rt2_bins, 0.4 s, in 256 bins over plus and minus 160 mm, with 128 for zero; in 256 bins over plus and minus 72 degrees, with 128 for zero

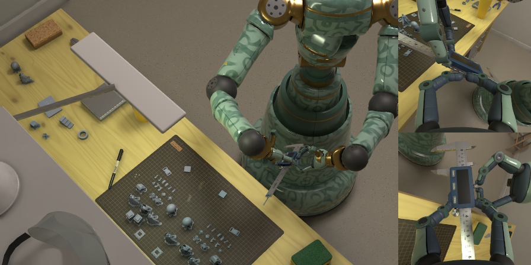R 462 -143 146, -12 56 -82, 24 82 52, 24, tips 0 -20 95, 0 16 97. L 446 -116 139, -26 -81 -52, -96 25 9, 2, tips 0 6 85, 0 -7 84. Camera 1278 -300 1629, -52 -5 -85, -3 100 -4

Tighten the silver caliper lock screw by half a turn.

0 128 128 128 128 128 128 226 128 128 128 128 128 128 128 128 128 122 103 114 254 128 128 127 128 128 128
